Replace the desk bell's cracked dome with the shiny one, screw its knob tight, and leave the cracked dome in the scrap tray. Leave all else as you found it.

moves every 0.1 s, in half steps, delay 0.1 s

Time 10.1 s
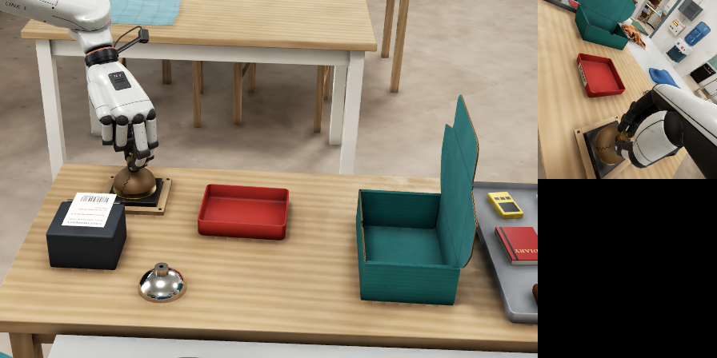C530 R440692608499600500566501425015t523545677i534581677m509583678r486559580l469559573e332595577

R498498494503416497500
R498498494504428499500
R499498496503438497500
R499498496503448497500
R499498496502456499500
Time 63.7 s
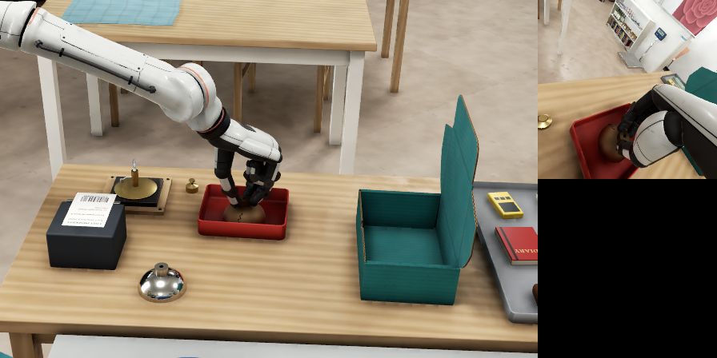C530 R496701589500600500586500551013t521547676i534581678m509582677r486561580l469559572e371608570

hold
hold
R499498498500500500500
hold
hold
R497498500
hold
R499498498m500494498
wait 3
R497500500500502500500t501510497i499495498m500496498
R497502500t500503499i500498499m500499499
R497502500500504500500t500499500i500501500m500501500
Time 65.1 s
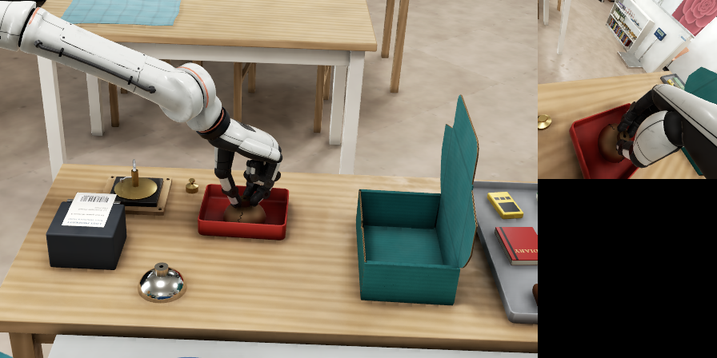C530 R496701589501600500586500551013t521547676i534581678m509582678r486561580l469559572e371608570

R496500498t500499500i500502500m500501500
R496482498500504500500t500498500i500502500m500502500r501500500l499500500
R494466492500504500500t500498500i500502500m500503500
R476464465500508500500t500495500i500507500m500507500r500499502l500499502
R458478431500512500500t501493500i500510500m500510500r499498506
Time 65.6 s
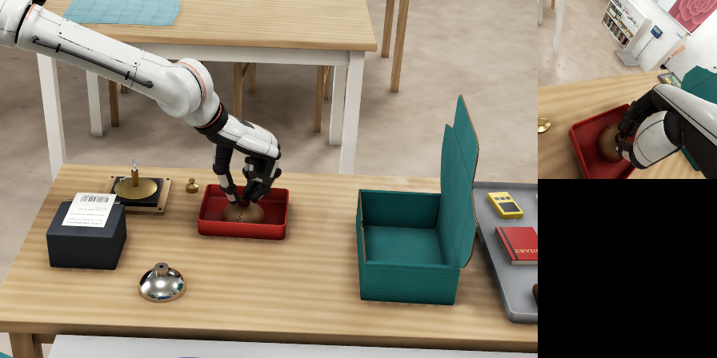C530 R495698589501600500588500548018t521545676i534584678m509585677r487561580l468559572e369607570

R446490410500514500500t501496500r499498505l502498507
R440498402501516502500r500498509l501499504
R436500397500518503500l501498507
R438500396498520501500r500499507l501499506
R439500397498520501500r500500503l501498504
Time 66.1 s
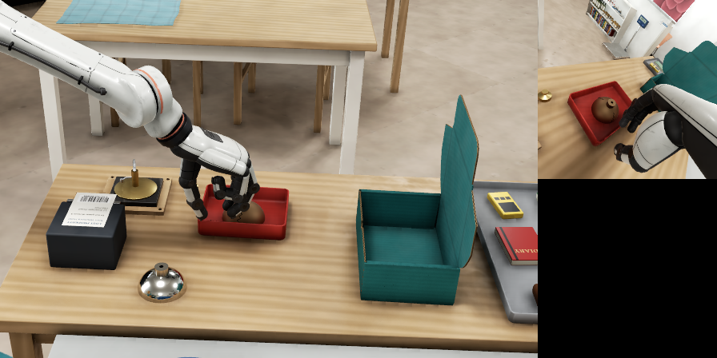C530 R481696565501600501594499535034t521539676i534594678m509594677r486558590l469557579e355600565

R439502400498518501500r500500502l500500502
R442500405497516503500l500500501
R447500414498512504500
R458500433500508503500
R472500453498504501500
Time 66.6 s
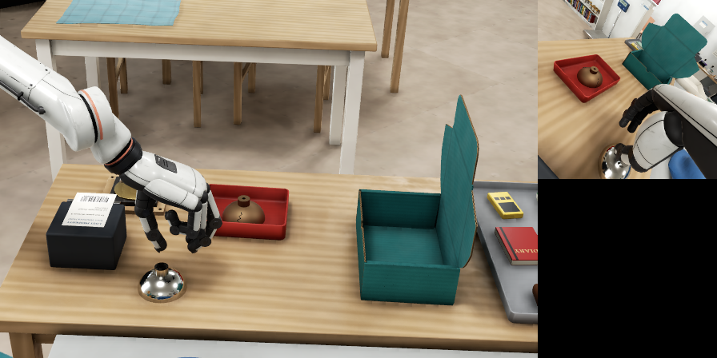C530 R466696540501600500598499519034t521539676i534594678m509594677r486558594l470555584e344597563

R484500477
hold
hold
R500498500
R499500498
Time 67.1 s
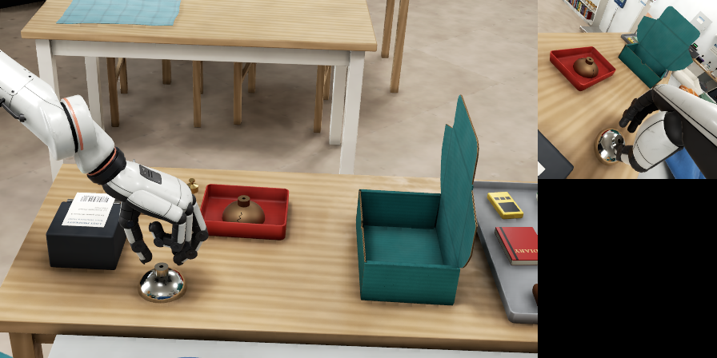C530 R462696533500600500598500518034t521539676i534594678m509594677r486558594l470555584e342597562

R497512497
R495524497
R495528497500502500500
R495524497
R496514498
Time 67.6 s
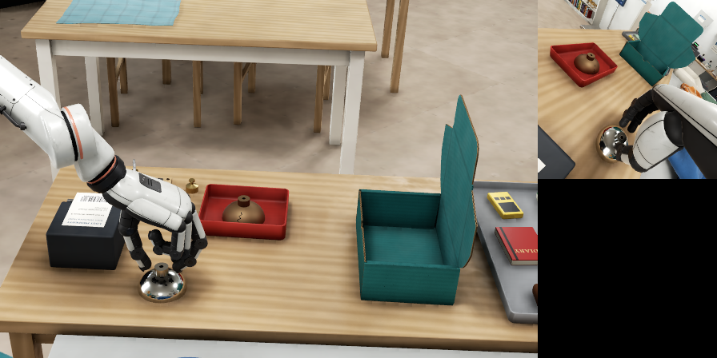C530 R461701532500600500599500517034t521539676i534594678m509594677r486558594l470555584e343597561

hold
hold
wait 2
Rt500503500i500496500m500496500
hold
Ri500495500m500496500
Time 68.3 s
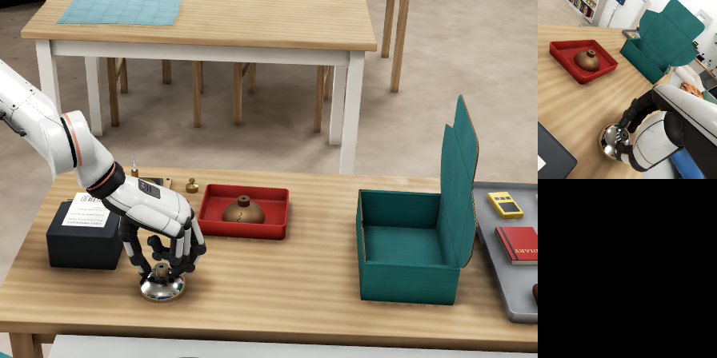C530 R461703532500600500599500517032t522540676i534593678m509594677r486558594l470555584e344597561

Rt500503500i500495500m500496500
Ri500495500m500496500
Rt500503500i500495500m500496500
Rt500503500i499495500m500496500
Ri499495500m500496500
